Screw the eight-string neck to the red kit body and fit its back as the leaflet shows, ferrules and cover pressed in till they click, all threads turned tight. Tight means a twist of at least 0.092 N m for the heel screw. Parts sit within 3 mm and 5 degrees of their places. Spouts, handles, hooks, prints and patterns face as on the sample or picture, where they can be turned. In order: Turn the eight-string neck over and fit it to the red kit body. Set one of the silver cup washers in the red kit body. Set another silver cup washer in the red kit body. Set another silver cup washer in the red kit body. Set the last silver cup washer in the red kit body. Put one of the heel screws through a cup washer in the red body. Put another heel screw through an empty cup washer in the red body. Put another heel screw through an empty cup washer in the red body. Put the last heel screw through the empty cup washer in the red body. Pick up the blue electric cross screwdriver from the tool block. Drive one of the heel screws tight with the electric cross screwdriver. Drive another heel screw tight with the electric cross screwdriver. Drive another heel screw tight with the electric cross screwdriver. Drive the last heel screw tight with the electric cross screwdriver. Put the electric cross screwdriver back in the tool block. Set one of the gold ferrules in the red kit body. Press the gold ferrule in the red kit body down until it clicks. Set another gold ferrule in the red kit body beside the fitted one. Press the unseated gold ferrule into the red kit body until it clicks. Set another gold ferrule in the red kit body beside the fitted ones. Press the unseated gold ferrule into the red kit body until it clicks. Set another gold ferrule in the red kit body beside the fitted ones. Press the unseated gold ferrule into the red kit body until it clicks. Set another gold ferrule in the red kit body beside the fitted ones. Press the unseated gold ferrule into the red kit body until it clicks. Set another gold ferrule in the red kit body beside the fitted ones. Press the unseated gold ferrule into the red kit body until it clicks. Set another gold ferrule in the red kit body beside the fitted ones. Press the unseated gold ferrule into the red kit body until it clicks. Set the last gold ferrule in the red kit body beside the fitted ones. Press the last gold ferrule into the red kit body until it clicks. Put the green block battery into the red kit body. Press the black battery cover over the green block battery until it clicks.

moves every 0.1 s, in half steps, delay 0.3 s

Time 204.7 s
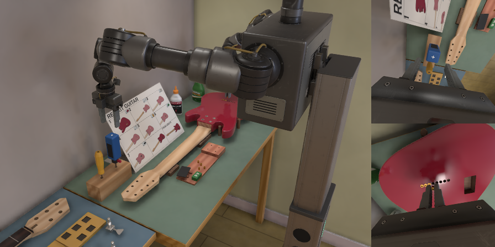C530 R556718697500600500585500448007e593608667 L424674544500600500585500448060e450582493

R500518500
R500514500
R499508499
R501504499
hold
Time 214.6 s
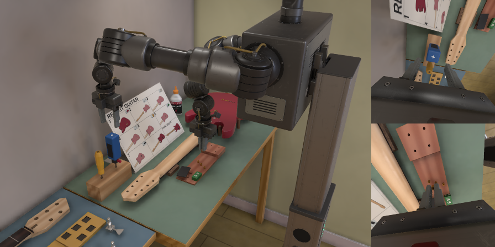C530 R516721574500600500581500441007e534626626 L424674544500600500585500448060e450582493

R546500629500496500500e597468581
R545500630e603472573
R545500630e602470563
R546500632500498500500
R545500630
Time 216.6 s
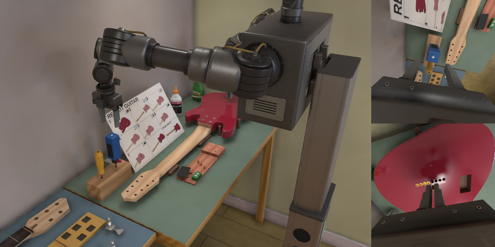C530 R558718695500600500585500448007e595607667 L424674544500600500585500448060e450582493

hold
hold
hold
R501504499
R501510499
R500516500
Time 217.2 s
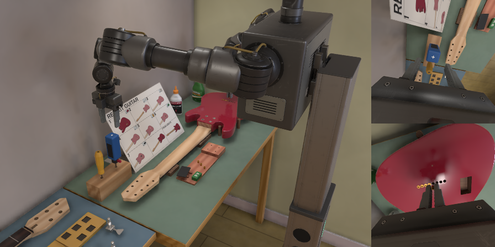C530 R558718696500600500585500448007e595607667 L424674544500600500585500448060e450582493

R499518499
R499516499
R499514499
R500508500
R500504500
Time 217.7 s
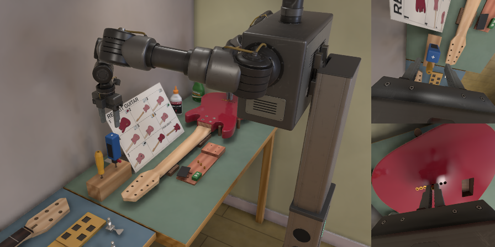C530 R558721695500600500585500448007e594609667 L424674544500600500585500448060e450582493

hold
hold
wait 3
R500500500500500500510
R500500500500500500505
hold
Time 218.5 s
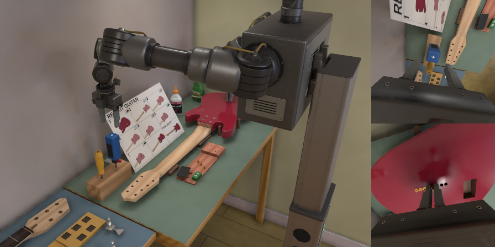C530 R558723695500600500585500448007e593611666 L424674544500600500585500448060e450582493

hold
hold
hold
R500498500
R500494500
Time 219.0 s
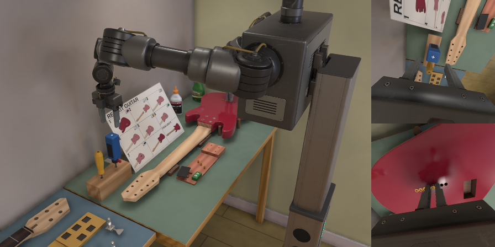C530 R558723696500600500585500448012e593611666 L424674544500600500585500448060e450582493

R500494500501500501488
hold
R501498499500500500500
hold
R500500500
hold
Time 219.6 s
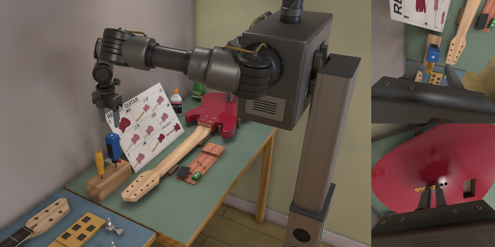C530 R558722696500600500585500448011e594611666 L424674544500600500585500448060e450582493

R500502500
R500504500
R500510500
R500516500
R501520499
R501528499
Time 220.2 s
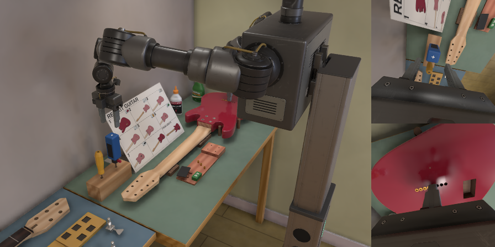C530 R558723696500600500585500448000e594611666 L424674544500600500585500448060e450582493

R501536499
R501540499
R501540499
hold
R501540499
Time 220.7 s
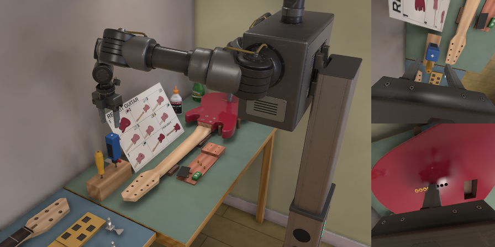C530 R558723696499600501585501447000e593612666 L424673543500600501585501448060e450582493

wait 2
R501536499
R501530499
R501520499
R500508497
R499494493
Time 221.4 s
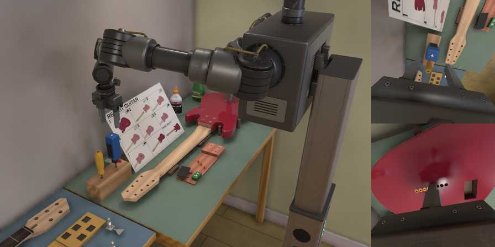C530 R558723696499600502585501447000e593613666 L424673543500600501585501448060e450582493

R496478482
R490468462
R483470441500502500516
R475480415500504500500e507480504
R469490398500504500500
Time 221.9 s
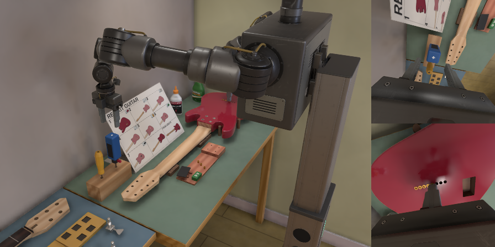C530 R557721693500600500585500448000e595610667 L424674545500600500585500448060e450582493

R462496382500504500500
R461500375499504501500
R460500365497504500500
R462500365499504499500e443514488
R460500365500506500500e431516484
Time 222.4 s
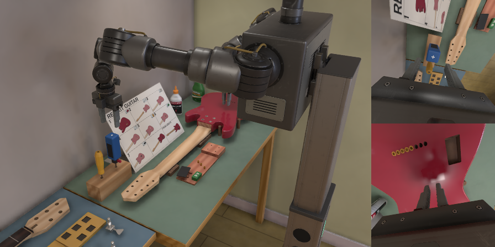C530 R549717669500600501584501445016e596607667 L424674544500600500585500448060e450582493

R461500370e425522478
R461502370499504499500e415526471
R462500371499504499500e408530461
R461500370500506500500e401530452
R460500368499506501500e397528442
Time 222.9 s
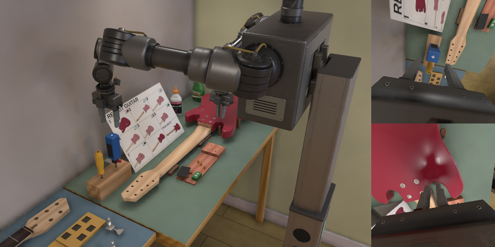C530 R539717634500600501581501442016e582611664 L424674544500600500585500448060e450582493

R462502368
R461502370499504499500
R462510371500506500500
R462520377500506500500
R467532384500504500500
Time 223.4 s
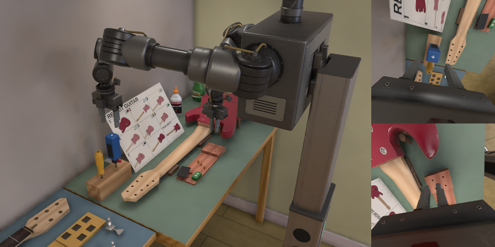C530 R529717600500600500579500439016e556619650 L424674544500600500585500448060e450582493

R469540395500504500500e442540405
R475546412500504500500
R480544432
R486536455
R492524472499502501500
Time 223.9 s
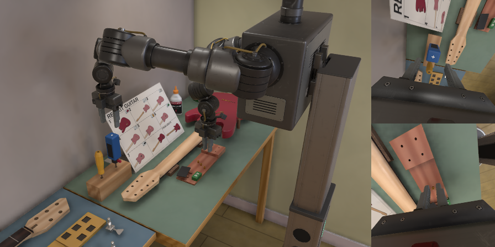C530 R520725570500600500576500435016e535630626 L424674544500600500585500448060e450582493

R496512487
hold
hold
hold
R500500500
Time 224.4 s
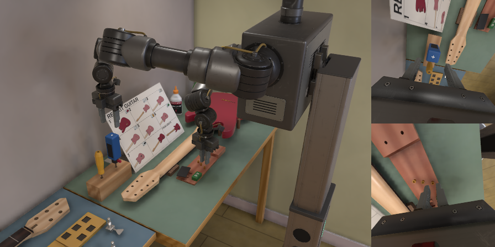C530 R517732561500600500575500434016e532636614 L424674544500600500585500448060e450582493

hold
R500506500
R500512500
R501518501
R500522500
R500524500
R500522500
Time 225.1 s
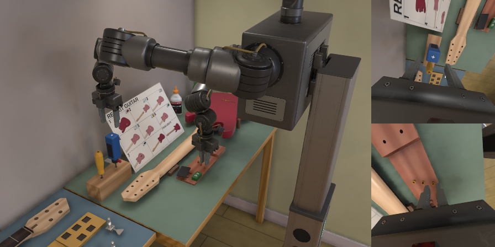C530 R517733561500600500575500434016e532637614 L424674544500600500585500448060e450582493

R501516501
R501510499
R500504500
hold
hold
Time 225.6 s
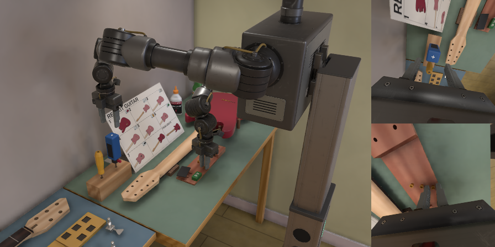C530 R517739561500600500575500434016e534640613 L424674544500600500585500448060e450582493

R500498500500500500484
hold
R500500500
hold
hold
hold
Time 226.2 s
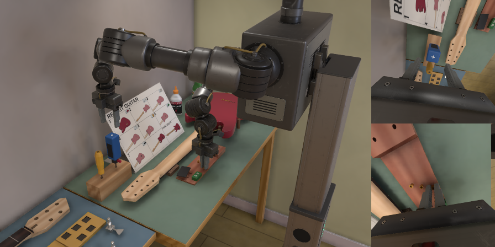C530 R517739561500600500575500434008e534640612 L424674544500600500585500448060e450582493

R500494500
R501484501
R503470506
R504460513
R510448527500498500500e494460534
R515438544
R522440568501496499500
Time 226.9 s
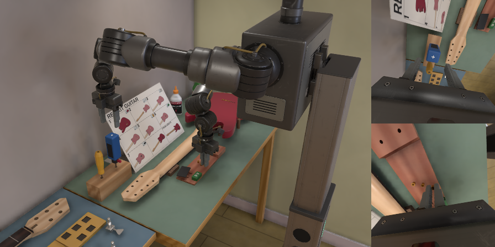C530 R517734562500600500575500434008e533639614 L424674544500600500585500448060e450582493

R528448588
R534462605500496500500
R539474616500496500500
R542488625500494500500e589464598
R543496629e597466589
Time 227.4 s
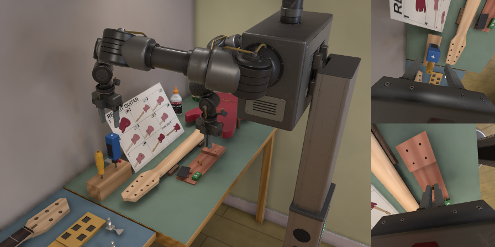C530 R522720578500600500577501436008e536628628 L424674544500600500585500448060e450582493

R541500629500496500500e603468581
R542500627500496500500e606470570
R542500627500494500500e604472557
R541500629e600470547
R542500630501496499500e595472539
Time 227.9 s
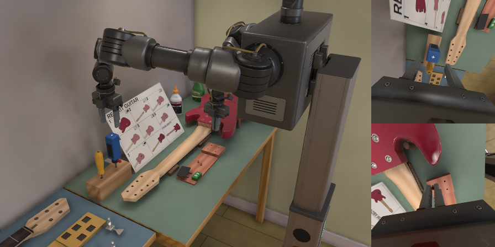C530 R533718611500600500579500439008e560619653 L424674544500600500585500448060e450582493

R542498627500494500500e585474529
R540498629e579474523
R541500629501496501500e566478516
R542500627503494500500e552484510
R541498626e541486507
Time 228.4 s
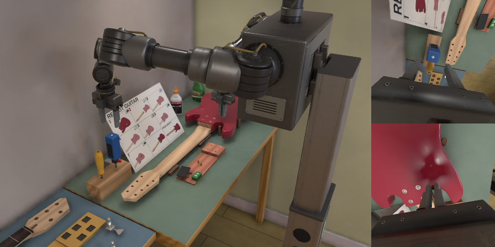C530 R544718644500600500582500443008e585611665 L424674544500600500585500448060e450582493

R539498625500496500500e530490504
R538500618500496500500e514496503
R534500599500496500500
R525500579503496500500
R518500555
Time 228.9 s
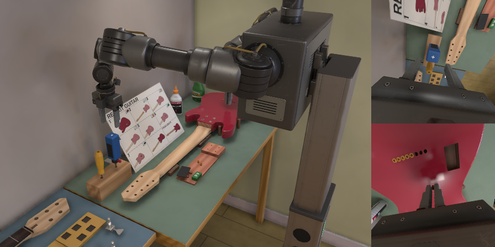C530 R555718678500600500584500446008e599607668 L424674544500600500585500448060e450582493

R511500537501498499500
R506498517
R503498506500500500500
hold
hold
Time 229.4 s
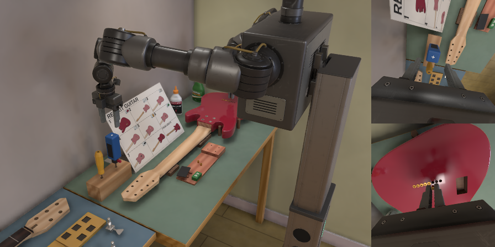C530 R560718694500600500585500448008e599607667 L424674544500600500585500448060e450582493

hold
R499506499
R499512499
R500516497
R500518500
R500518500
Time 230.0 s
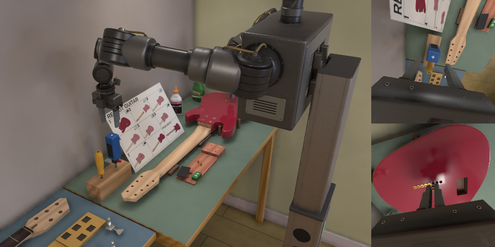C530 R560718694500600500585500448008e598607667 L424674544500600500585500448060e450582493

R500514500
R500508500
R500504500
hold
hold
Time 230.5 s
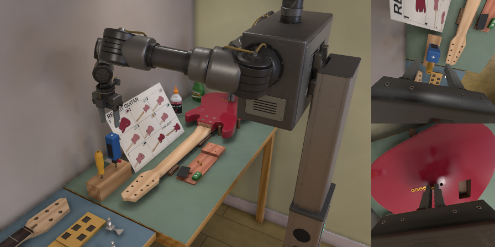C530 R560722694500600500585500448008e597610667 L424674544500600500585500448060e450582493

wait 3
R501500499500500500510
R501500499500500500505
hold
hold
R500498500
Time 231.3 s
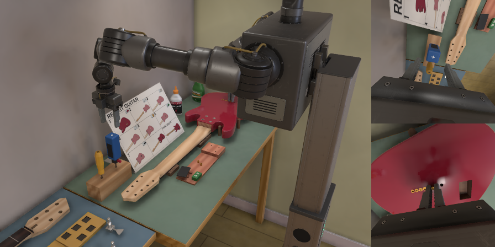C530 R560723694500600500585500448009e596611667 L424674544500600500585500448060e450582493

R500496500
R500494500500500500487
hold
hold
hold
R500502500
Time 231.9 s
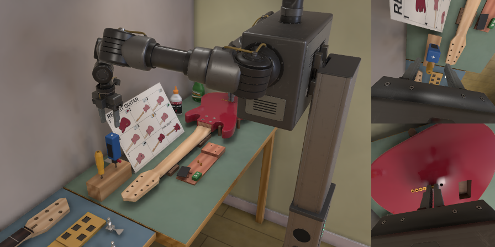C530 R560722694500600500585500448000e597610667 L424674544500600500585500448060e450582493

R499504499
R499510499
R500516500
R501520499
R501530499
R500536500
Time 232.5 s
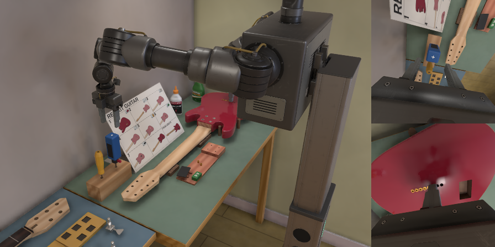C530 R560723694500600500585500448000e596611666 L424674544500600500585500448060e450582493

R501540501
R501542501
hold
hold
hold
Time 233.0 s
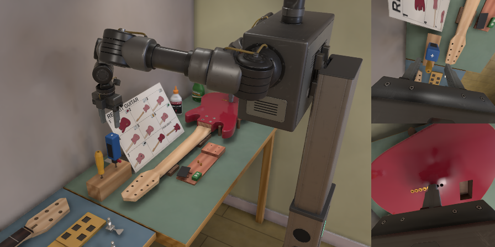C530 R560723694500600501585501447000e595612666 L424673543500600501585501448060e450582493

R501536501
R501532501
R501522501
R501512499
R499498496
R496484487
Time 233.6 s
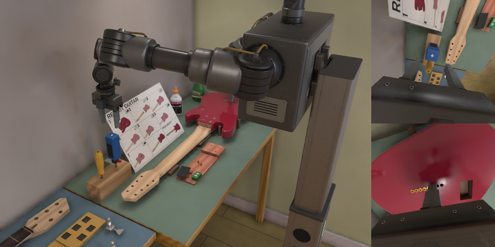C530 R560723694500600501585501448000e596612666 L424674543500600501585501448060e450582493

R487472470500498500500
R482468450500496500516e508472506
R471476428500494500500e503480503
R465486411500492500500e496488501
R459496397500492500500e484496499
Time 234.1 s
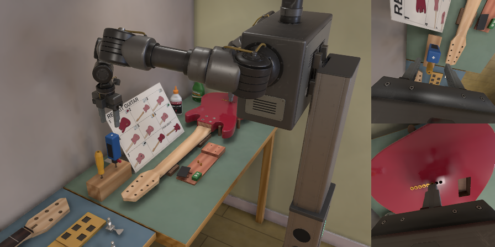C530 R559721692500600500586500448000e598609667 L424674545500600500585500448060e450582493

R454500388499492501500e469502497
R450500378497490500500
R451500377499490499500
R450498375500490500500
R451500377500490500500
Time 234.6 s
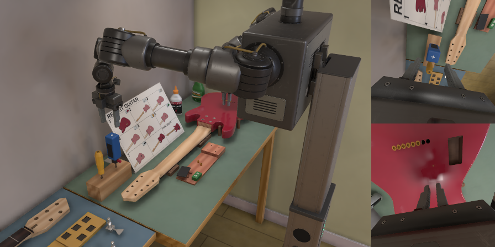C530 R549717668500600501589501454016e595606667 L424674544500600500585500448060e450582493

R452502378500490500500e417520473
R451502380500490500500e410520466
R451500380499490499500e404520457
R451500380499490499500e405524450
R451502377500490500500e400524439
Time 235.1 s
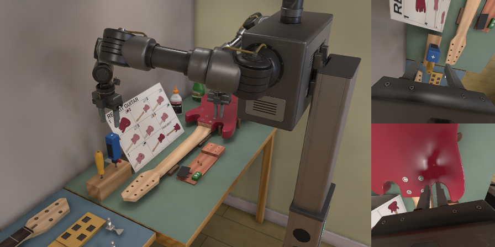C530 R537717636500600501593501462016e578611663 L424674544500600500585500448060e450582493

R451504377500490500500e401526429
R452512381500490500500e408528422
R455522387500492500500e417532416
R458534395500492500500e430538415
R462542405499492501500e445544416
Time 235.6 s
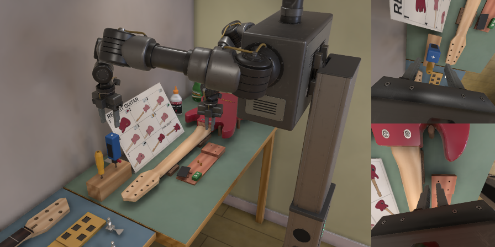C530 R524718604500600501596500471016e552617648 L424674544500600500585500448060e450582493

R469544421499492501500e461540426
R476542442500494500500
R483532460500496500500
R490522473
R496510487499498501500
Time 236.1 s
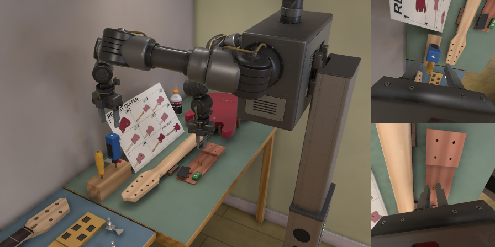C530 R513727578500600500598500478016e535627627 L424674544500600500585500448060e450582493

R499504496
hold
hold
R501506501
R500512503
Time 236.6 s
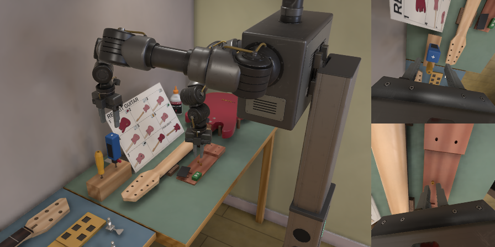C530 R511732572500600500598500480016e533631620 L424674544500600500585500448060e450582493

R500518503
R499522501
R500524500
R500522500
R500516500
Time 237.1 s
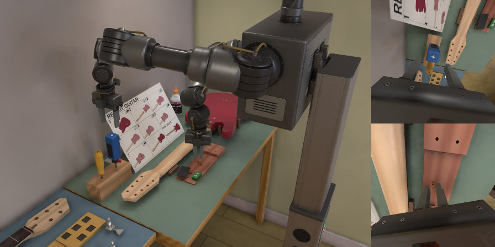C530 R510734572500600500598500480016e533633620 L424674544500600500585500448060e450582493

R500508500
hold
hold
R500500500500500500484
hold
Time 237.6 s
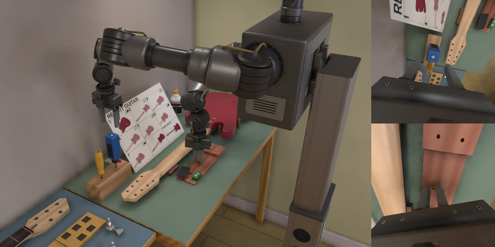C530 R510739572500600500598500480016e534636618 L424674544500600500585500448060e450582493

hold
hold
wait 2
R500494500
R501486501
R501474504
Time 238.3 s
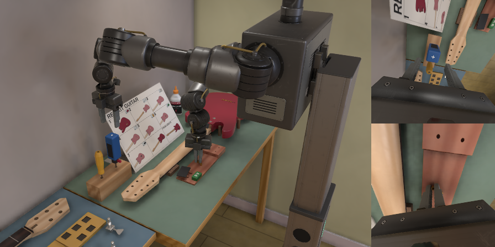C530 R510739572500600500598500480008e534636618 L424674544500600500585500448060e450582493

R504462510
R511450523500502500500
R518442538500504500500e507456547
R525442557500506500500
R534448574501508499500
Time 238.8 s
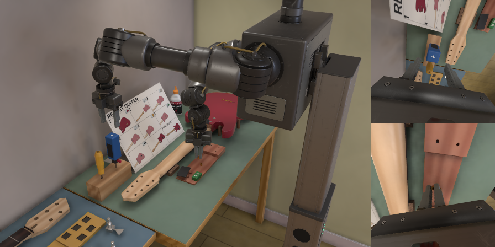C530 R511732574500600500598500480008e534633620 L424674544500600500585500448060e450582493

R541458592501508499500
R545470605500508500500
R549484612499510499500
R550492619500510500500e593470580
R552498618500510500500e594472570
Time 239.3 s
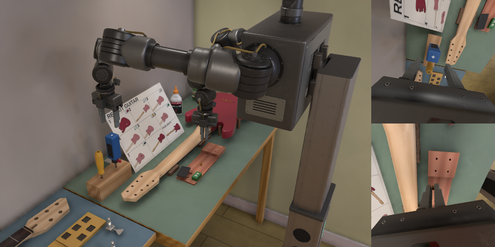C530 R519719592500600501597500474008e541622637 L424674544500600500585500448060e450582493

R552500618500510500500e597474561
R550500619500510500500e600478553
R550500619500510500500e597476544
R553500619500510500500e592476536
R552500618500510500500
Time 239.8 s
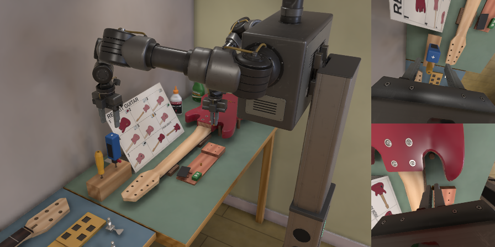C530 R532718623500600500594500466008e565614657 L424674544500600500585500448060e450582493

R550498619501510501500
R549500618503508500500
R550500619503508500500
R550500619500510500500e547486507
R549498615500510500500e538488504
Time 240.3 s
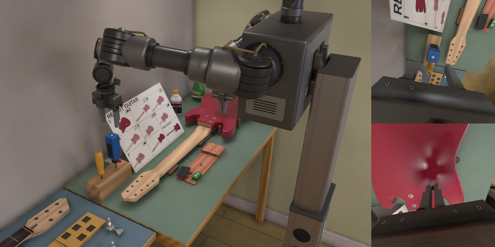C530 R546718654500600500590500457008e589609666 L424674544500600500585500448060e450582493

R546498606500508500500e523492503
R539500588500508500500
R529500572
R522500551501504499500
R515500533
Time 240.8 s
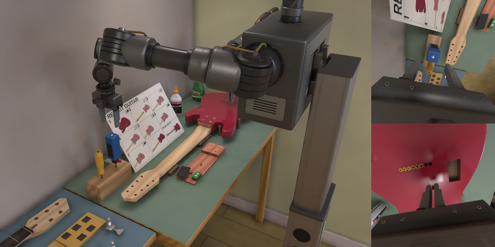C530 R558718683500600500587500451008e601606668 L424674544500600500585500448060e450582493

R507498516
hold
R500498500501502501500
hold
R501500499500500500500
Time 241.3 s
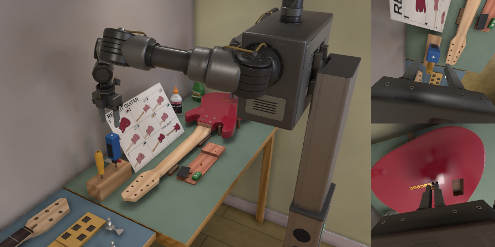C530 R563718693500600500586500448008e601607668 L424674544500600500585500448060e450582493

hold
hold
R499506499
R499510499
R500516500
R499520501
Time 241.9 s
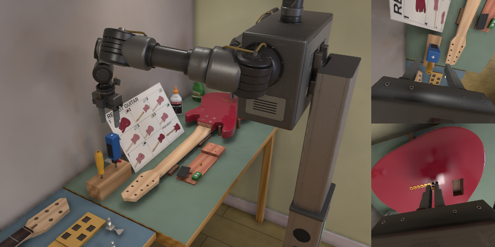C530 R563718693500600500585500448008e602606668 L424674544500600500585500448060e450582493

R499520499
R499514499
R500508500
R500504500
R500504500
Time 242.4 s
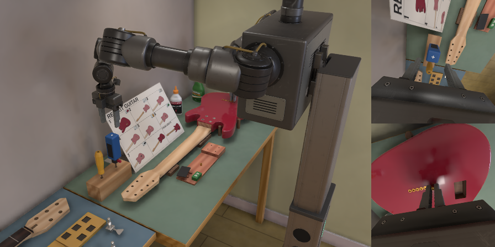C530 R562722693500600500585500448008e600609667 L424674544500600500585500448060e450582493

R500502500
hold
hold
hold
R500500500500500500510
